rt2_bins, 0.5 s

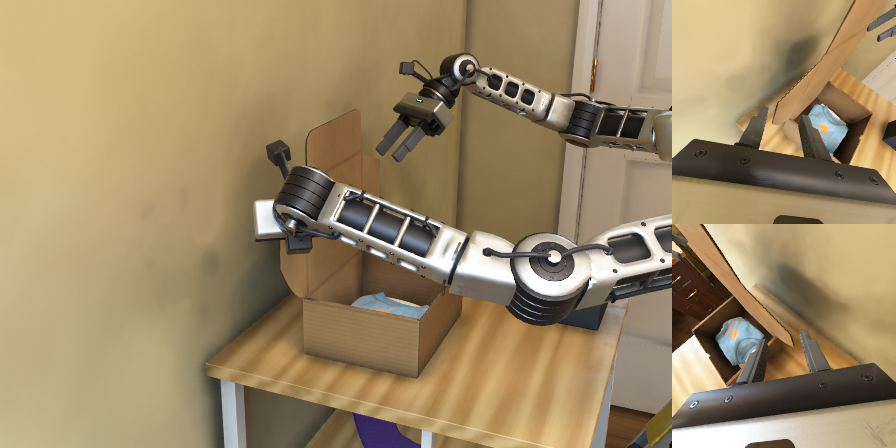R 594 -239 266, 53 52 -67, 70 -71 0, 44. L 665 179 247, 35 -77 -53, -91 -42 1, 44. Base. Camera 337 1217 652, 23 -91 -34, -97 -24 0

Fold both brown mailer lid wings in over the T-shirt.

0 140 140 113 128 128 128 152 136 111 116 128 128 128 154 128 128 128
